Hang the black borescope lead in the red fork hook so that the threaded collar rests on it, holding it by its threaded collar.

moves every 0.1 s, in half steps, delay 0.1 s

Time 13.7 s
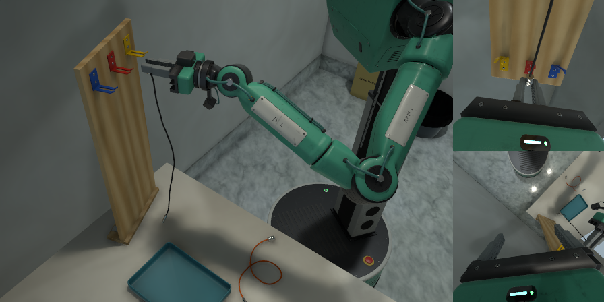C544 R479614530501600500529499404110e509571618 L455638466404500529471500404015e583675409

hold
hold
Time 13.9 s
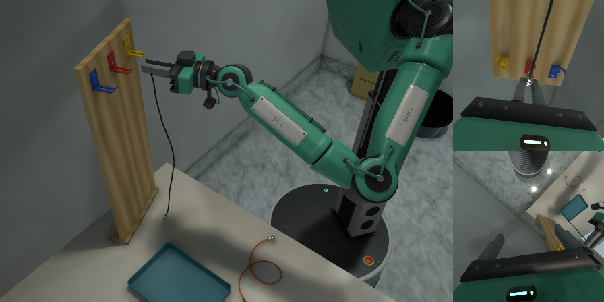C544 R479614530501600500529500404110e509571618 L455638466404500529471500404015e583675409

hold
hold
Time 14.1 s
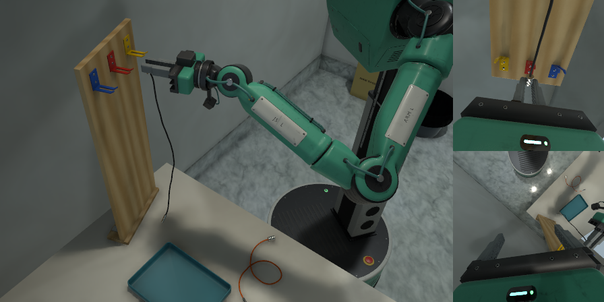C544 R479614530501600500529499404110e509571618 L455638466404500529471500404015e583675409

hold
hold
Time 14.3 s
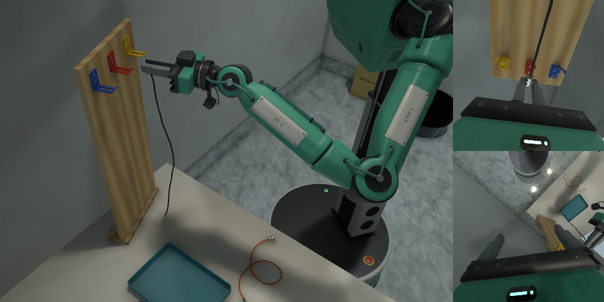C544 R479614530501600500529500404110e509571618 L455638466404500529471500404015e583675409

hold
hold
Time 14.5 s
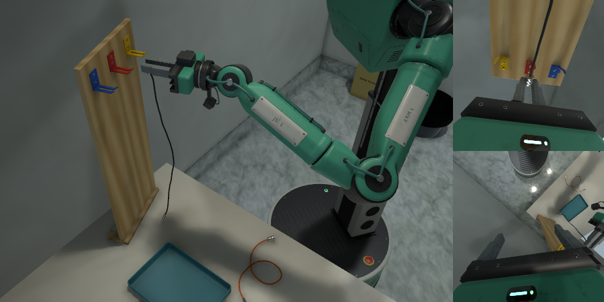C544 R479614530501600500529500404110e509571618 L455638466404500529471500404015e583675409

hold
L496494502
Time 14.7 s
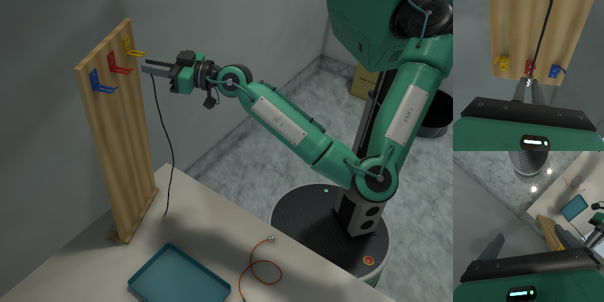C544 R479614530501600500529500404110e509571618 L455638466404500529471500404015e583675409

L486490502
L476488505500502500500
